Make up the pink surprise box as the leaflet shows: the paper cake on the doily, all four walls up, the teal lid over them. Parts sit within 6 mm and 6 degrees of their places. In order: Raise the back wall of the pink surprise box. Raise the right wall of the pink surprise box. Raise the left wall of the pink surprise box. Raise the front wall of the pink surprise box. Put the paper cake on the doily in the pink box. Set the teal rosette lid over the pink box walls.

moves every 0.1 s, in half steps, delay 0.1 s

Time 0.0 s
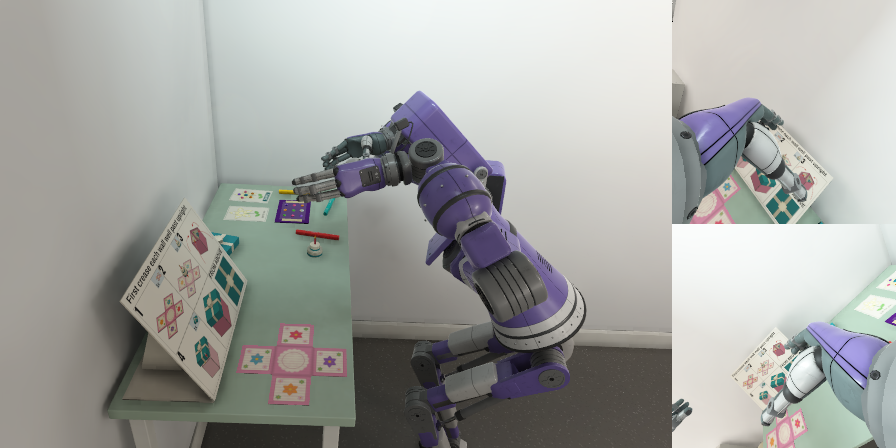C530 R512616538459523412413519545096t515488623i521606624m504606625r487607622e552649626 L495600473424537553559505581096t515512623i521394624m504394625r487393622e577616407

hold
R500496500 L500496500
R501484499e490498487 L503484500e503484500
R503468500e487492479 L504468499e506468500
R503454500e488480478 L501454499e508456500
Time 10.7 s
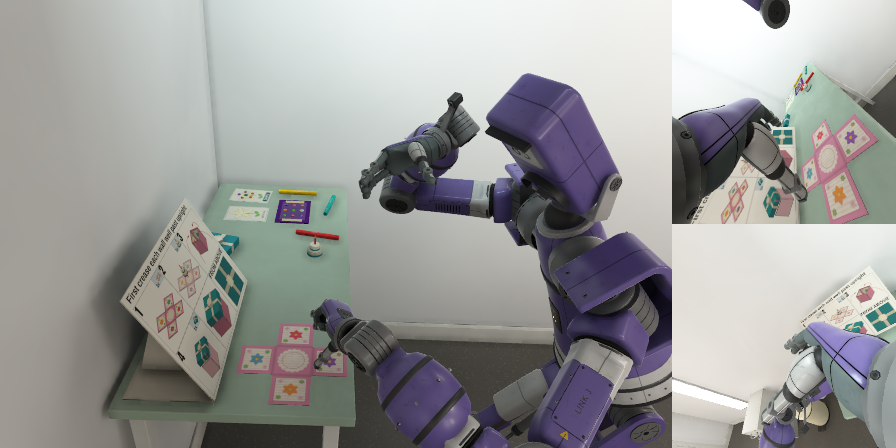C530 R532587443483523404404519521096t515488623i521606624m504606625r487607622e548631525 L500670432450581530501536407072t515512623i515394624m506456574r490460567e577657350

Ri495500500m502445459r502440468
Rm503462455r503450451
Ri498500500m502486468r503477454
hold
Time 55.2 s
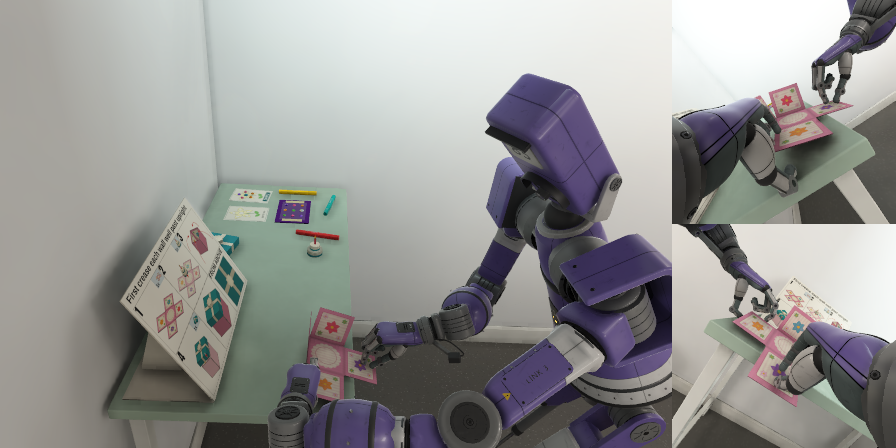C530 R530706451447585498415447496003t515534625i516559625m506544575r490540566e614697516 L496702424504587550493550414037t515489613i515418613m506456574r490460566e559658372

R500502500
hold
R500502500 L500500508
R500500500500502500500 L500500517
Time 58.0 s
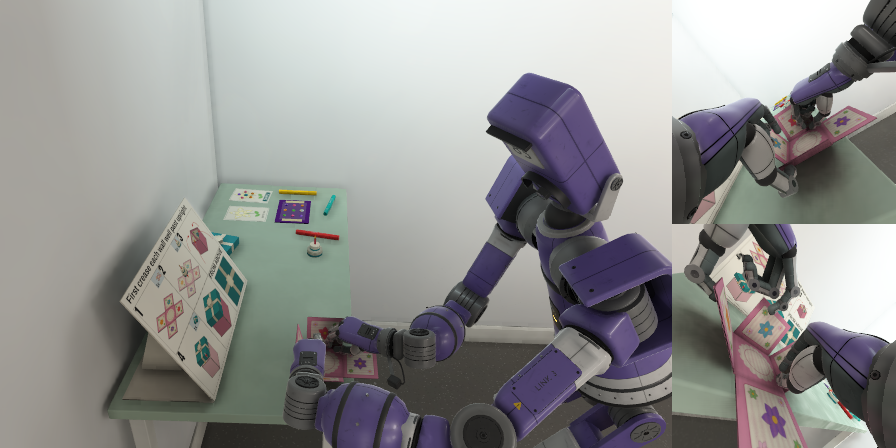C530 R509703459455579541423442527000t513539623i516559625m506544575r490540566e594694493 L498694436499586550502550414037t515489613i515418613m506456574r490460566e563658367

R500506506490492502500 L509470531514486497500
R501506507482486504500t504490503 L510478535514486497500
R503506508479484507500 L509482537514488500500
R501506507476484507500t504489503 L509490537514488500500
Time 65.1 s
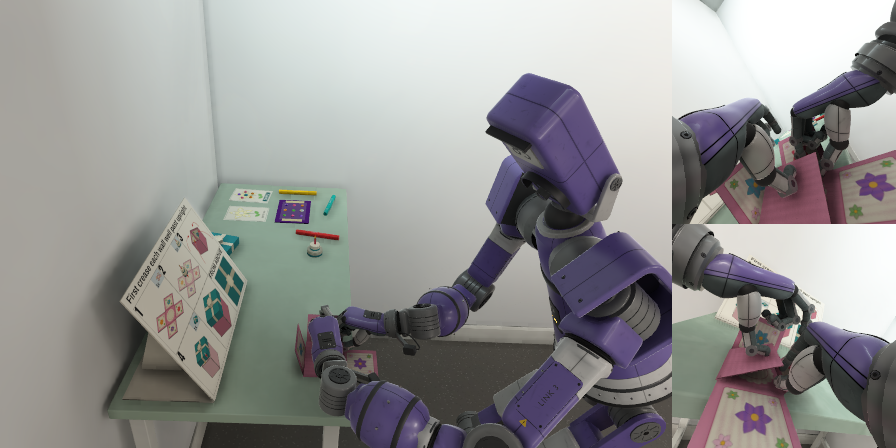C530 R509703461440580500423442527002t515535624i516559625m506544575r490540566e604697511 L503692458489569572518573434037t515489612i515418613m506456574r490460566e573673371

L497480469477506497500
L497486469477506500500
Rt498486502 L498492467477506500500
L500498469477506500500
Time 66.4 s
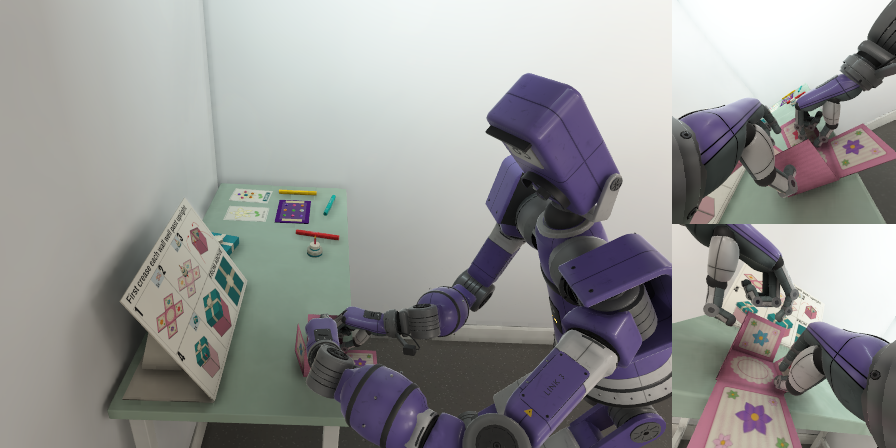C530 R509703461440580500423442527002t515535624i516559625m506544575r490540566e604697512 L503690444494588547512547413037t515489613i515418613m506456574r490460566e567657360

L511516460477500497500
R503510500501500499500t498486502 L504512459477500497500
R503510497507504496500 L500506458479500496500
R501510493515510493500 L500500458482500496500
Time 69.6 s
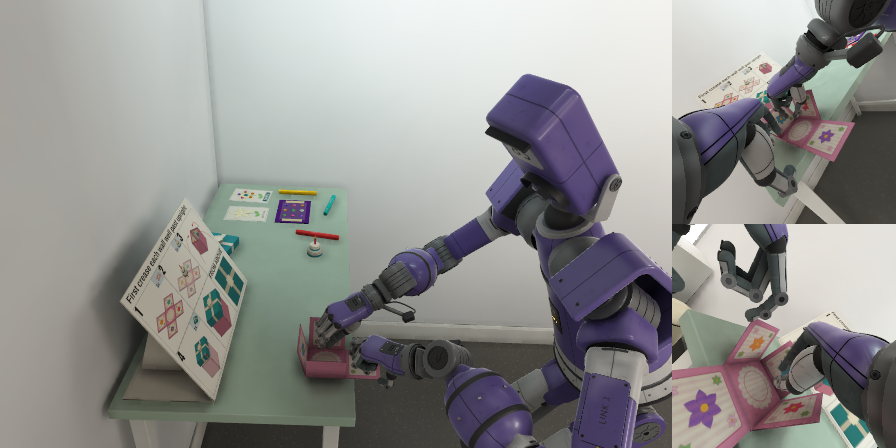C530 R504695453451587492433456440002t515534624i516559625m506544575r490540566e583681533 L526693431470593520578536449037t515489612i515418613m506456574r490460566e592659341

R491500494504462496500 L509518525501466504500
R490498493504462496500 L509518525501468507500
R489498494504462496500 L507518527500468506500
R490500496504464496500 L506518525500466506500
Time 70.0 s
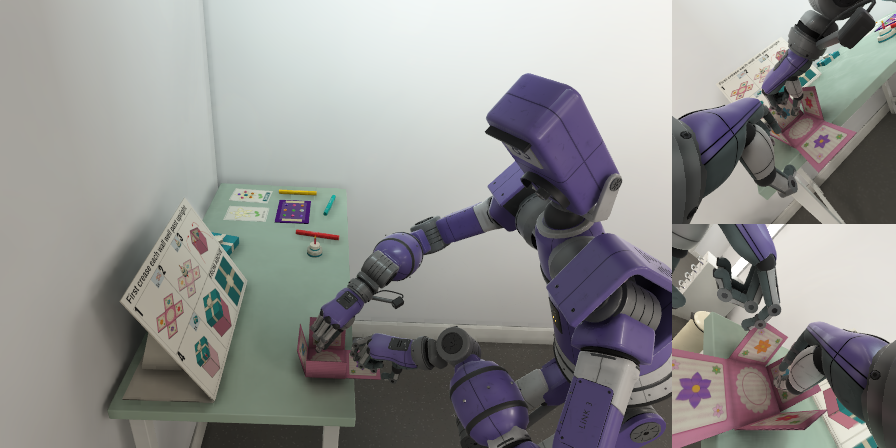C530 R502695451457588482451461422002t515534624i516559625m506544575r490540566e575670540 L528696436463592513587539471037t515489613i515418613m506456574r490460566e593673352

R490502496506464497500 L506518528500466506500
R490502496506464497500 L506516528500468506500e502548575
R487500496504462499500 L505516527499468504500e501540576
R489500494504464499500 L505518527499468504500e504536576
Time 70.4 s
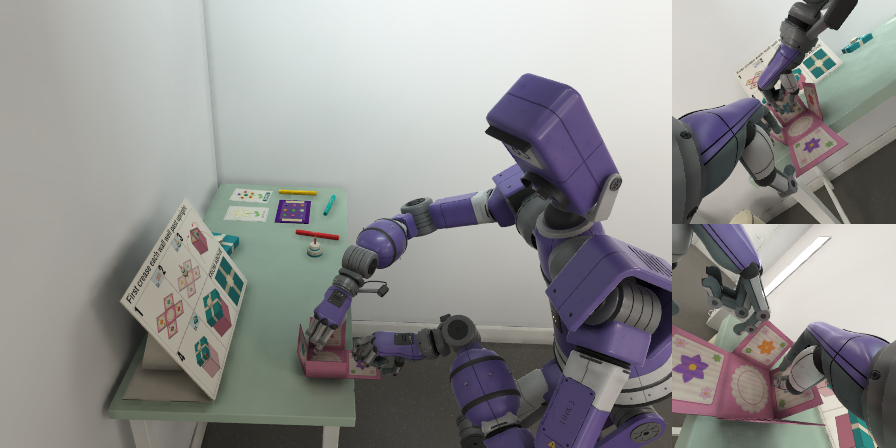C530 R500695450464590475473465410002t515534624i516559625m506544575r490540566e566657543 L529700442457590503590543493037t515489613i515418613m506456574r490460566e594686368

R489502492503474500500 L504514521500474503500e503524559
R490504490503484500500 L503508514500484503500
R491502494 L501504507499492501500
R496500496500498500500 L500502503
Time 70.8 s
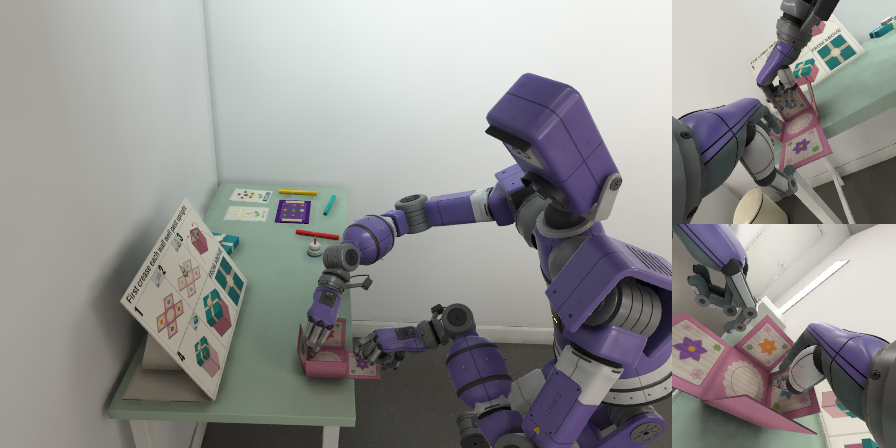C530 R497696448470591471492468406002t515534624i516559625m506544575r490540566e562654538 L530703446455589495589545511037t515489612i515418613m506456574r490460566e595691381

hold
hold
hold
R500518500 L504516499
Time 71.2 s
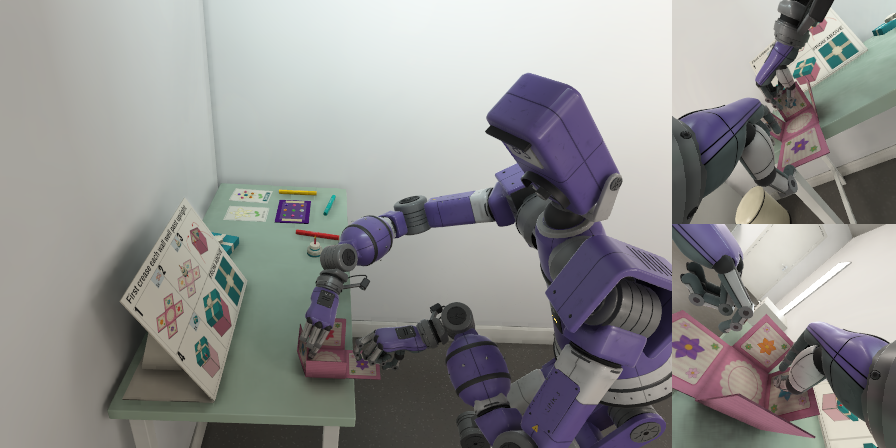C530 R497695448470591471493468406002t515534624i516559625m506544575r490540566e561654537 L530703446455589494588545512037t515489613i515418613m506456574r490460566e595691382

R501534499 L508532497
R500538497 L507534499
R497530497 L501524499
R497522500 L490512499
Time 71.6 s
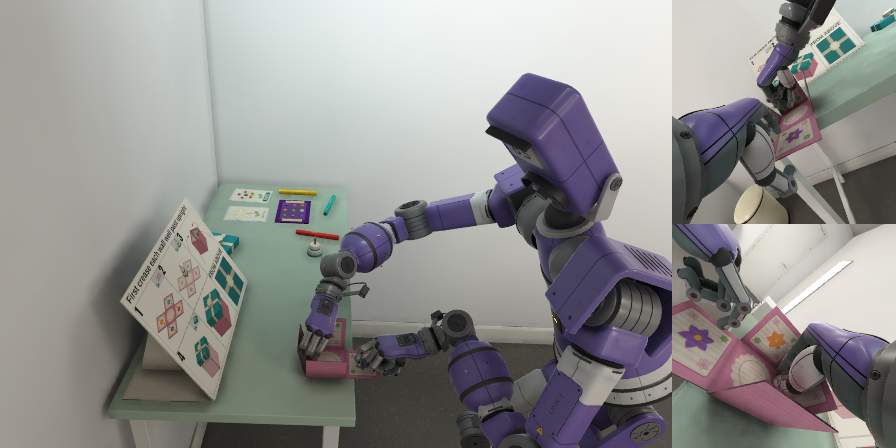C530 R497702447470591471493467406002t515534624i516559625m506544575r490540566e562657536 L531709446455589494588545512037t515489613i515418613m506456574r490460566e597692381

R499514501 L479504499
L469500500
R500510500t500498501 L465496502e477494503
Rt500497501 L472480500e475492503
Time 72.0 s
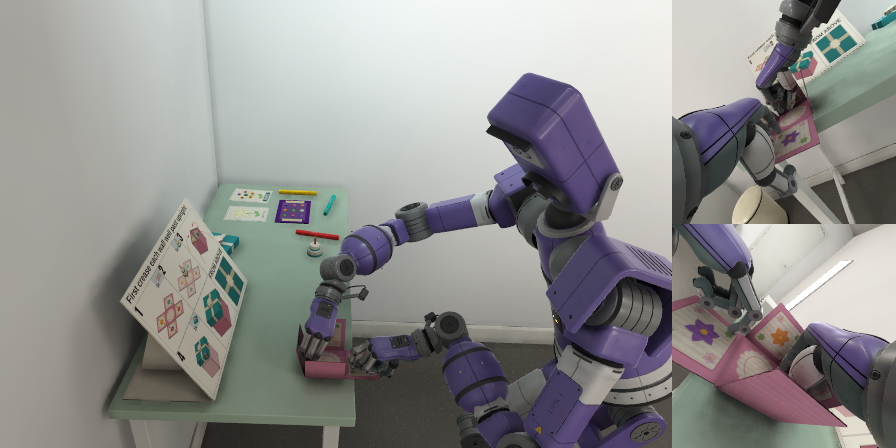C530 R496703448470591471493467406000t515537624i516559625m506544575r490540566e562659535 L526709446455589494588545512037t515489612i515418613m506456574r490460566e596692381

L486464500e480494506
Rt501495501 L491454497500494500500e482498516
L489452494500486500500e480498526
Rt501494502 L483456495500482500500e476498533
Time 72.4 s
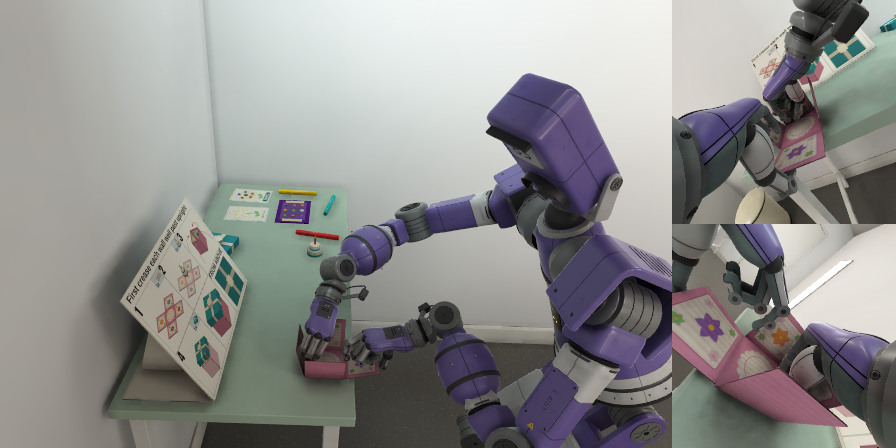C530 R496703447469591471493467406000t514537624i516559625m506544575r490540566e562659535 L523702445456589493588545514037t515489613i515418613m506456574r490460566e591690383

Rt501494502 L479460493501482501500t501500500e476496533
L476466493500482506500e478496529
R500510500500500497500t501493502 L473468493497482509500
R496510501500496486500 L470474493497482509500
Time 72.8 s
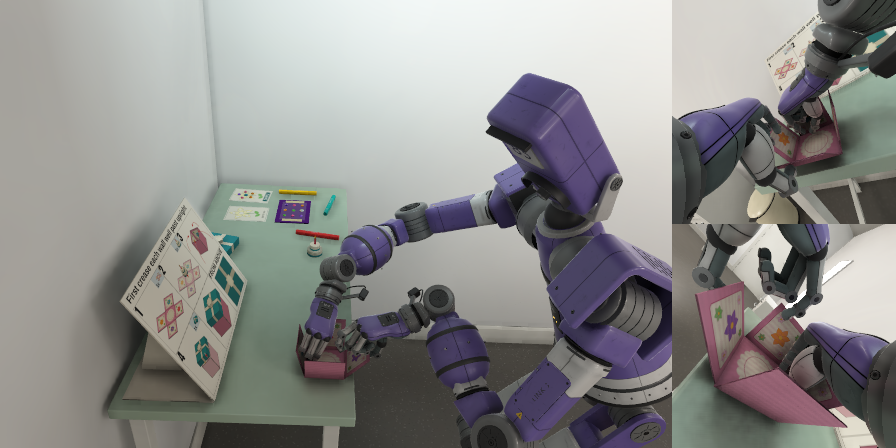C530 R496703447470591471493467406000t514537624i516559625m506544575r490540566e562659535 L519693444454588487584547526037t515489613i515418613m506456574r490460566e586690390

R493510501498492476500t502492502 L465476493499482510500t500499499
R492508500498490473500 L463484495499484510500
R492508500498490470500t502491502 L462490496497484509500
R492510500498490470500 L462496496497482509500t499499500
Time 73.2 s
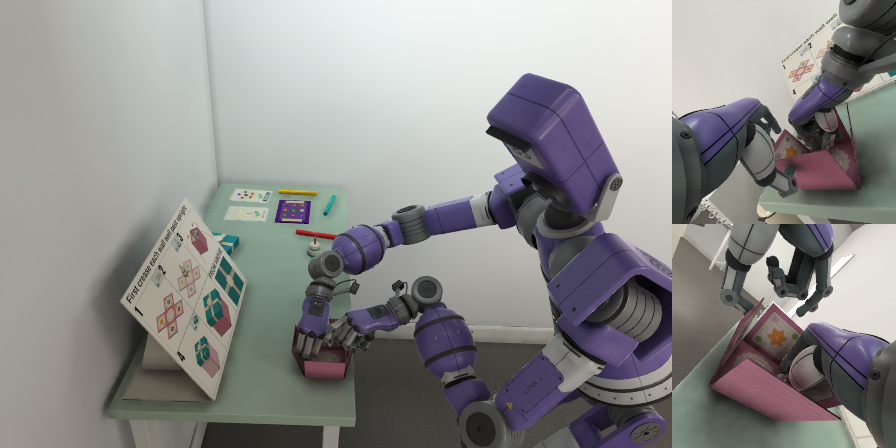C530 R495703447486594469493467406000t515536624i516559625m506544575r490540566e559658531 L511689442451585479577553536037t516489612i515418613m506456574r490460566e582688395

R493510501498490470500t501491502 L463502495497484511500
R494510500498490470500 L466508495496486510500e485490513
R494508500500490472500t500490502 L466514498497490509500
R497508500500492480500 L467518499497494509500
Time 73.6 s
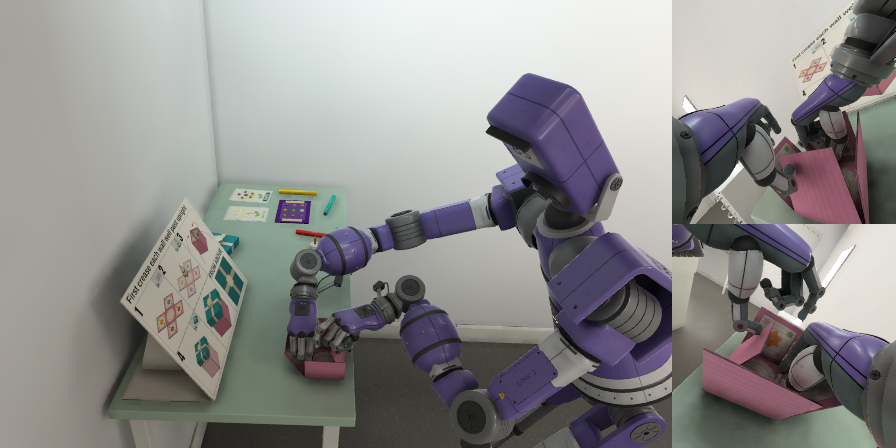C530 R494703447509594466492467406001t516535624i516559625m506544575r490540566e554656520 L503689441448580471568560543036t515488612i515418613m506456574r490460566e578686400

L470522499497498509500t500501500
R501508501501500496500 L476520502497502506500
R501508501500500497500 L483518503499502504500
Rt500491501 L490512502
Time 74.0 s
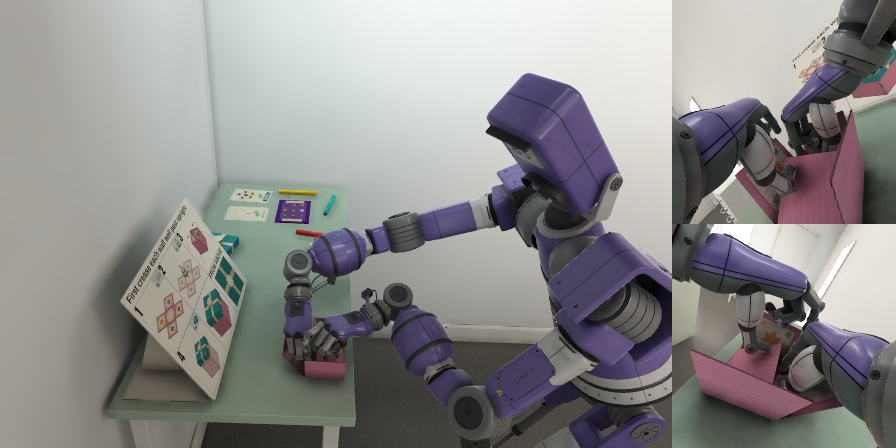C530 R494703447516593466492467406002t516535624i516559625m506544575r490540566e551654514 L497693441444577469564564542037t514489612i515418613m506456574r490460566e577685402

Rt499491501 L494510500t501500501
hold
Rt499491502 L497502500
hold
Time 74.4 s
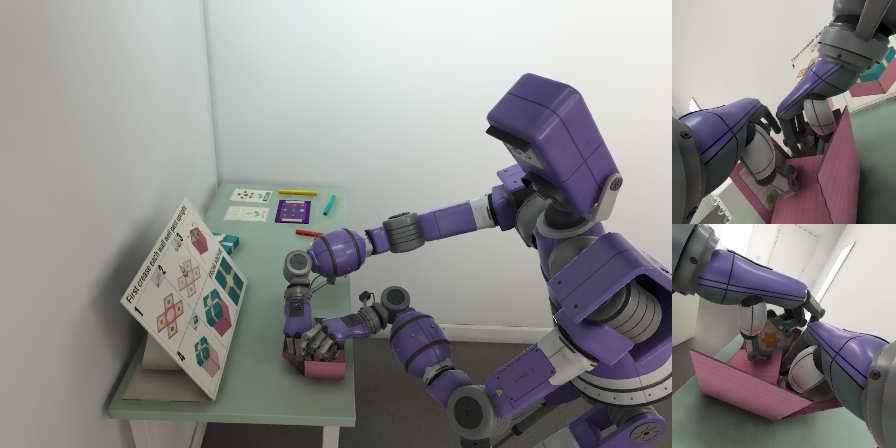C530 R494703447516593466493467406003t515534624i516559625m506544575r490540566e551654513 L496695441444577469564564542037t515489613i515418613m506456574r490460566e577686402

Rt499492502
hold
hold
hold
Rt499492502
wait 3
Lt500500499
hold
hold
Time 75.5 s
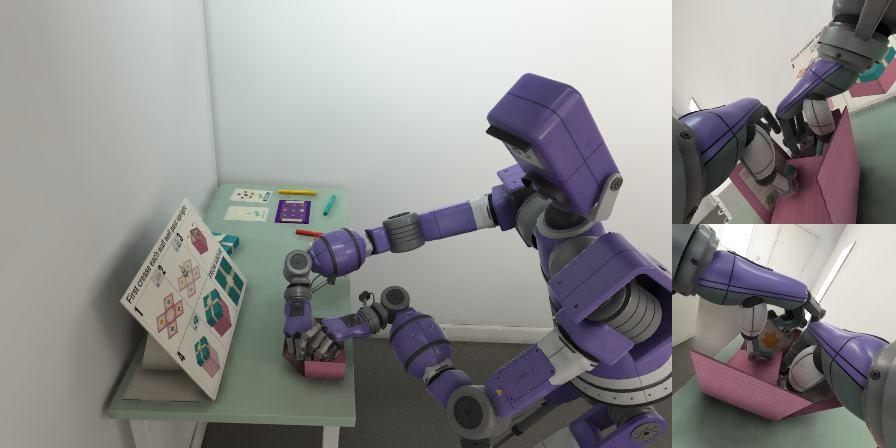C530 R494703447516593466493467406002t515534625i516559625m506544575r490540566e551654513 L496695441444577469564564542037t515489613i515418613m506456574r490460566e577685402

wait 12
Rt498492501
hold
hold
hold
hold
hold
hold
Rt499493502
hold
hold
hold
hold
hold
Lt500500501
hold
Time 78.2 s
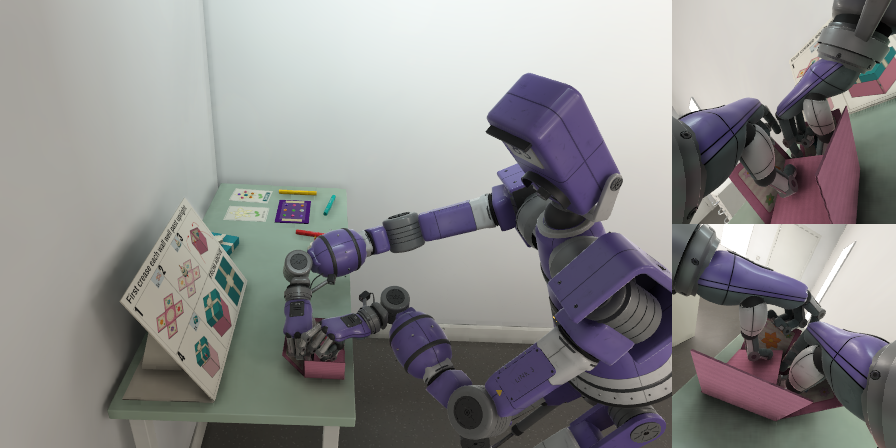C530 R494703447516593466492467406002t515534625i516559625m506544575r490540566e551654513 L496695441444577469564564542037t515489612i515418613m506456574r490460566e577685402

hold
hold
hold
hold
Rt498493501
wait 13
Rt499493502
hold
hold
hold
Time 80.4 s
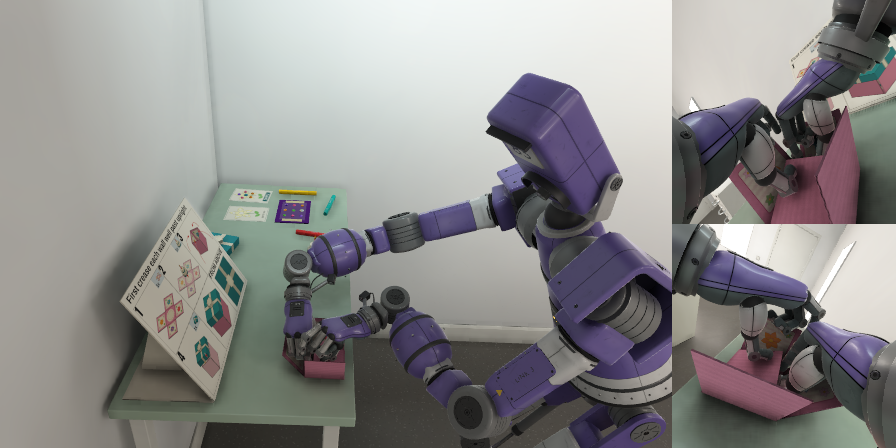C530 R494703447516593466492467406002t515535625i516559625m506544575r490540566e551654513 L496695441444577469564564542037t515489613i515418613m506456574r490460566e577685402

hold
Lt500500499
hold
Rt499493501
L500500500
L504494499500502500500
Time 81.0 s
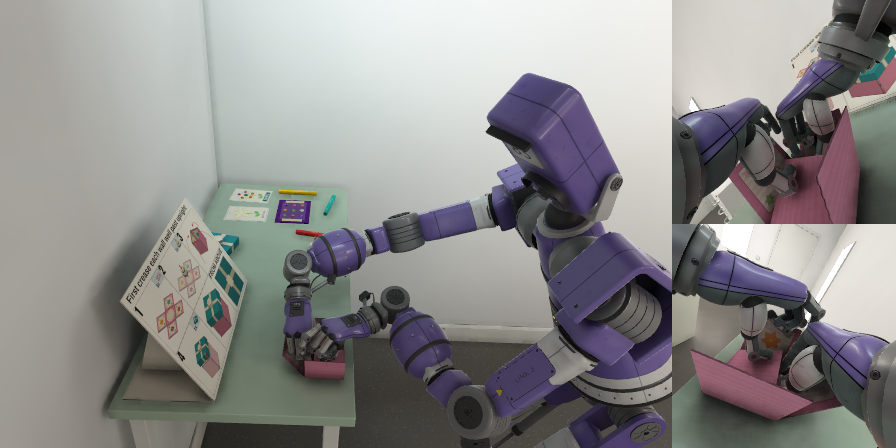C530 R494703447516593466492467406002t515535625i516559625m506544575r490540566e551654513 L496695441444577469564564542037t515489612i515418613m506456574r490460566e577686402

L510486498500504500500
L517480500503508494500
Rt498493501 L525478503503510489500
L530480504503510486500e500500486
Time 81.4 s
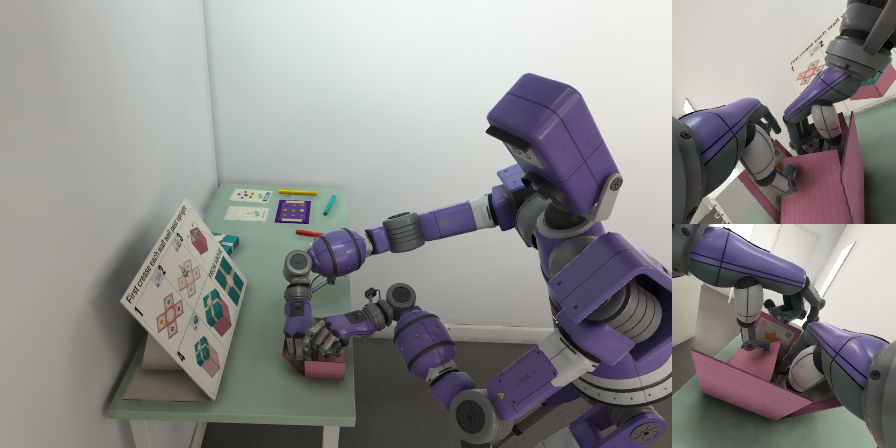C530 R494703447516593466492467406002t515535624i516559625m506544575r490540566e551654513 L499691441444578473567562540037t515489612i515418613m506456574r490460566e578686400

L533486504504508487500
L531492505504508487500
L531498505504510484500
L530502504504510484500
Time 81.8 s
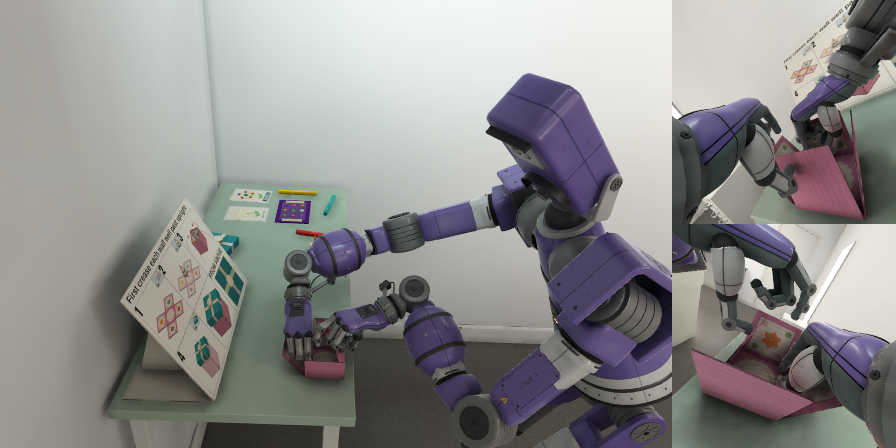C530 R495703447516593466492467406002t515534624i516559625m506544575r490540566e551654513 L506689443451584478576554537037t515489612i515418613m506456574r490460566e579687397

L526506505503510486500
L514504503
L504502501500502497500
hold
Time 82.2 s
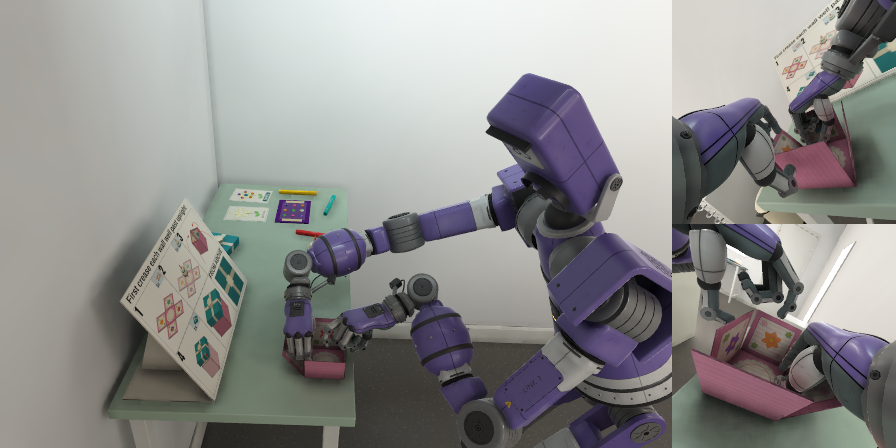C530 R495703447516593466492467406002t515534624i516559625m506544575r490540566e551654513 L511690443456588482582547533037t515489612i515418613m506456574r490460566e581688396

hold
hold
hold
Rt499493502
L497500500
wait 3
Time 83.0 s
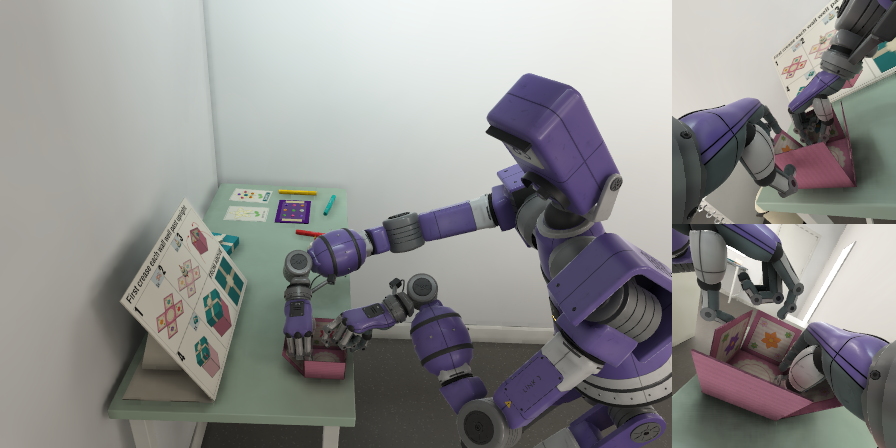C530 R494703447516593466492467406002t515535624i516559625m506544575r490540566e551654513 L511690443457588482582547533037t515489612i515418613m506456574r490460566e581688396

L514510525503500491500
L529518545507500482500e502504541
L536516535510500479500e506504531
R501508501501500501500 L537512511510500479500e511506514
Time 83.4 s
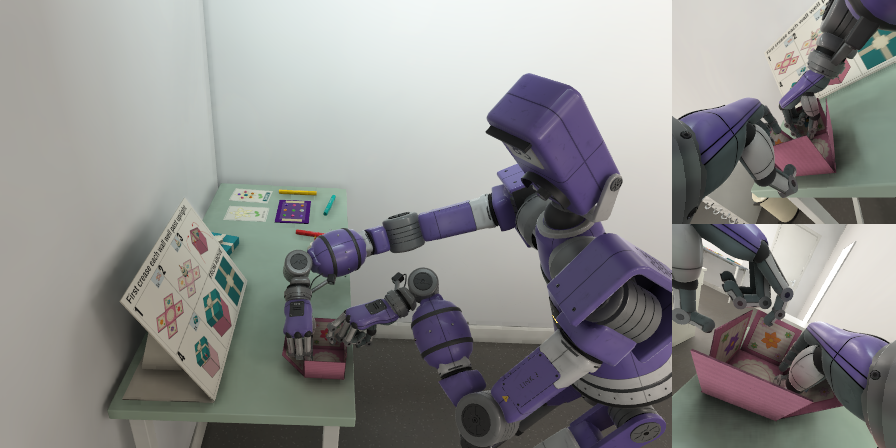C530 R494703447516593466492467406002t515535624i516559625m506544575r490540566e551654513 L515692449464592485586539534037t515489612i515418613m506456574r490460566e581688401

R504508501502504510500 L538508498508500480500
R507510501503506520500e518510551 L538502498507500482500
R509510503505510527500t498493501 L538500501
R510510501503512531500 L537502500
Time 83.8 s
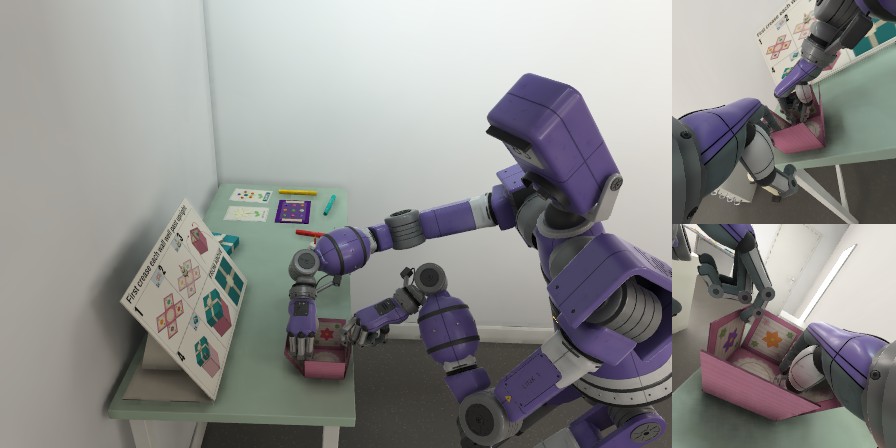C530 R495703447506594467493468406002t515535625i516559625m506544575r490540566e553655519 L524693450477597491590525536037t515489612i515418613m506456574r490460566e584690403

R513510501502512535500 L530500498499500499500e520510505
R513512501503512537500 L518492498e523510517
R510512501503510531500 L508478500e522510529
R508512500502508524500 L503470500e519508538
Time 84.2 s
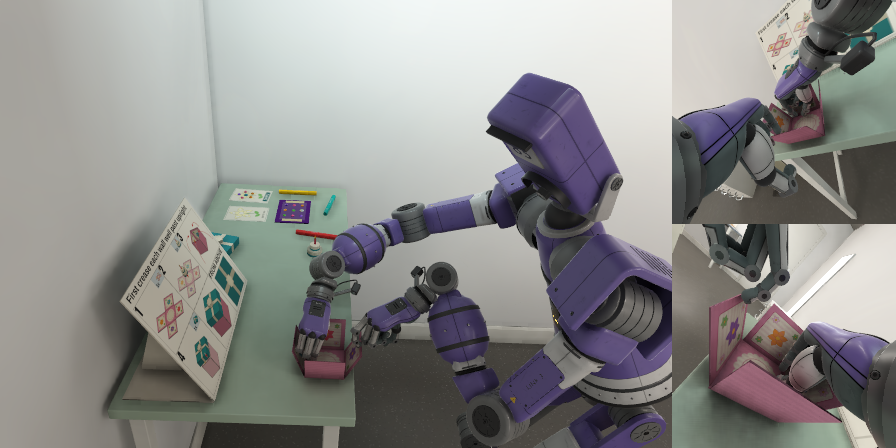C530 R496703447479593470492468406001t514536624i516559625m506544575r490540566e559657532 L530692450478597491590524536037t515489612i515418613m506456574r490460566e588692404

R504506499500504514500 L500472500e513504535
R501500496500502506500t500491502 L499476501e509500528
R499492496 L497480500e506500523
R499486499t501494501 L499484499e506500520
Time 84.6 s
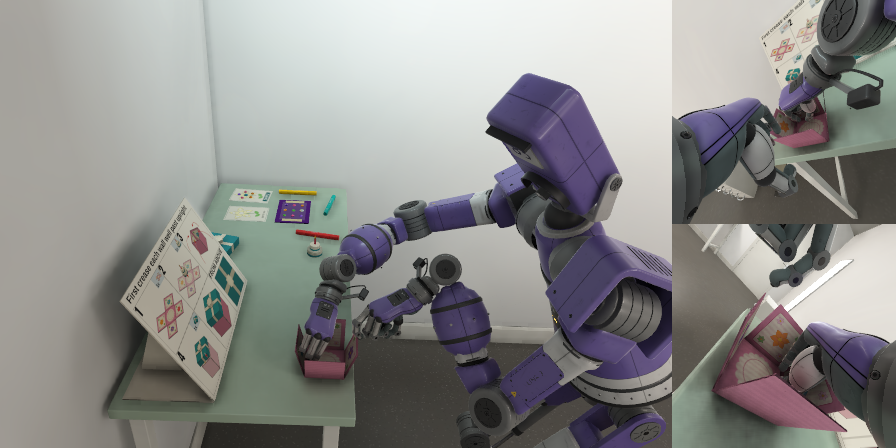C530 R496702447470591471492468406005t514531625i516559625m506544575r490540566e561657535 L530686450478597491590524536037t515489612i515418613m506456574r490460566e591693412

R500488500t501499500
Rt501505499 L500496500
Rt501506499
Rt501505499 L500500500
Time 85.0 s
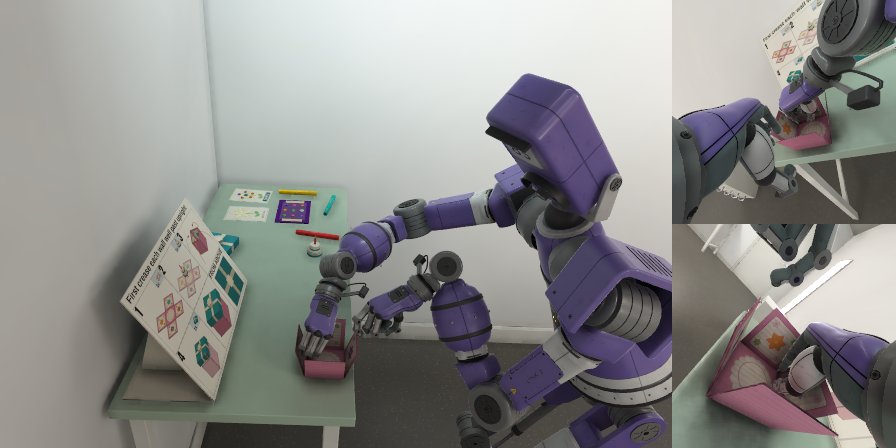C530 R496701446470591471492468406006t515530625i516559625m506544575r490540566e561656536 L530684450478597491590524536037t515489612i515418613m506456574r490460566e592693414

hold
hold
Rt500501500
L501500501
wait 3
R504472499t499494500i499506500 L493490479
